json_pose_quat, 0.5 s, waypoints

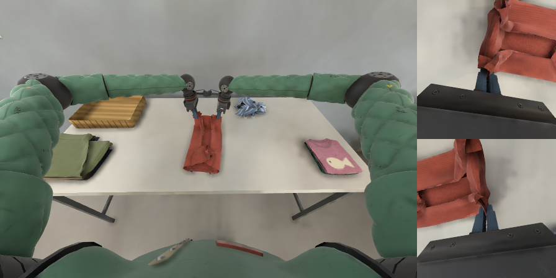R 807 -58 879, 2 17 -98, 99 -11 1, 5. L 817 77 878, -2 -17 -99, -99 12 0, 4. Base. Head 0 48. Camera 146 0 1425, 66 0 -75, 0 -100 0
{"right": {"position": [0.807, -0.058, 0.879], "rotation": [0.057, -0.741, -0.665, -0.068], "gripper": 0.005}, "left": {"position": [0.817, 0.077, 0.878], "rotation": [0.065, 0.662, -0.745, 0.055], "gripper": 0.004}, "base": [0.000, 0.000, 0.000], "head": [0.001, 0.836]}

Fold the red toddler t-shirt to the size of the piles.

{"right": {"position": [0.774, -0.054, 0.912], "rotation": [0.057, -0.741, -0.666, -0.067], "gripper": 0.000}, "left": {"position": [0.788, 0.087, 0.912], "rotation": [0.066, 0.661, -0.745, 0.055], "gripper": 0.000}, "head": [0.001, 0.835]}
